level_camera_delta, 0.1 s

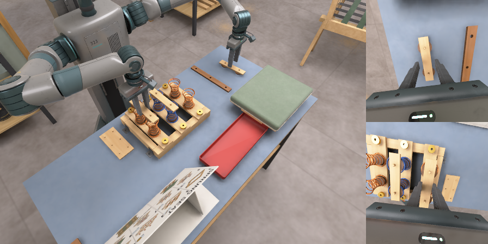R -181 733 586, 0 100 0, -71 0 -70, 31. L 267 862 1025, 0 100 0, -65 0 -76, 50. Base. Camera 1771, -2 82 58, 100 2 0

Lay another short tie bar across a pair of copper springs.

R500514498500500500488 L500521500
